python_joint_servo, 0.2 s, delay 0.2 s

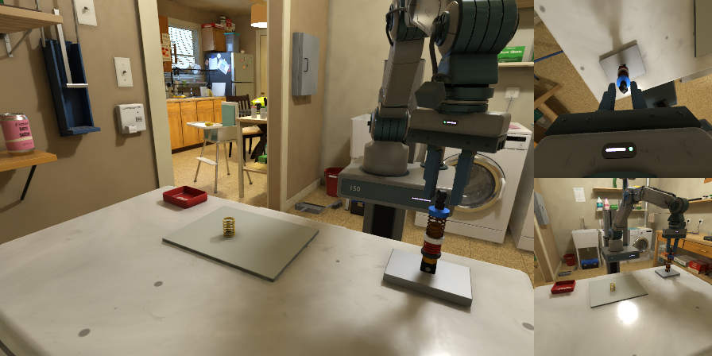R joints -12 38 7 72 -4 71 38, 641 168 150, 0 0 -100, -32 -95 0, 26. Torso joints 476. Camera 1136 150 307, -83 -48 -30, -50 87 0
arm.servo_j([-0.210, 0.662, 0.119, 1.249, -0.077, 1.238, 0.657])
arm.gripper.move(0.026)
torso.move(0.476)

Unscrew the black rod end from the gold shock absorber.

arm.servo_j([-0.329, 0.661, -0.081, 1.247, 0.049, 1.240, 1.509])
